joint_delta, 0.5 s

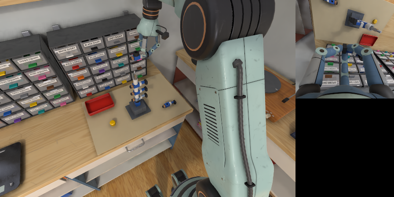R joints 12 23 67 8 82 -86, 537 -80 322, 1 11 -99, 29 95 11, 10, tips 0 -13 145, 12 6 146, -11 7 146. Torso joints 232. Base. Head -28 52. Camera 42 175 693, 55 -29 -78, -47 -88 0

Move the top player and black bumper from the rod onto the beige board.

R509613486498399477490t500513493i482489488m518492489 B500500500
